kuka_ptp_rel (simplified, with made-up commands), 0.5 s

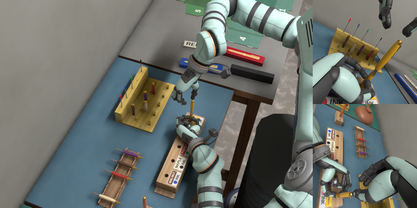R joints 92 45 -54 119 111 -107 86, 422 -14 1023, -13 -11 -98, 76 63 -17, 17, tips 13 25 105, 17 54 105, 3 55 106. L joints 41 48 -57 128 13 -33 141, 409 -30 914, -8 -97 -22, -99 6 9, 0, tips 15 -30 90, 16 -48 92, 6 -37 54. Torso joints 204. Base. Camera 319 777 1999, 15 -60 -78, -97 -24 0

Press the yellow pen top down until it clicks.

R: PTP_REL {A1 -0.78, A2 -0.36, A3 -0.39, A4 0.13, A5 -1.23, A6 0.37, A7 -0.09}
R: GRIP(17.8)
L: GRIP(0.0)
